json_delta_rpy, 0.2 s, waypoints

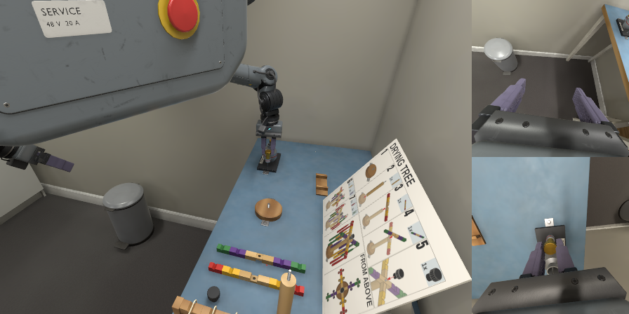R 201 -557 89, -1 0 -100, 82 57 0, 25. L 508 84 180, 13 -62 -77, -94 -33 11, 94. Camera -340 95 587, 64 -56 -53, -67 -74 -3

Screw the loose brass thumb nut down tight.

{"right": {"position": {"x": 0.0, "y": 0.1, "z": 0.1}, "rotation": {"roll": -0.3, "pitch": -0.1, "yaw": -27.0}, "grip": 0.20}, "left": {"position": {"x": 0.1, "y": 0.0, "z": 0.0}}}
